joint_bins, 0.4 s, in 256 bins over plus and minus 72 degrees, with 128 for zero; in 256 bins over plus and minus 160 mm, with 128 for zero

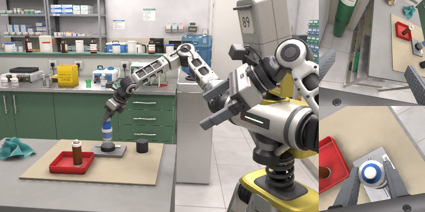R joints 7 123 -34 100 -95 41 65, 379 -631 180, 36 -45 -81, -78 -63 0, 37. L joints 90 49 -36 121 -81 87 44, 384 110 416, 49 -63 -60, -61 -74 28, 110. Torso joints 424. Base. Camera 796 627 603, -47 -84 -27, -88 48 0

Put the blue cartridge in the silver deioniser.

125 124 127 128 120 125 135 0 128 128 128 128 128 128 128 255 128 128 128 128
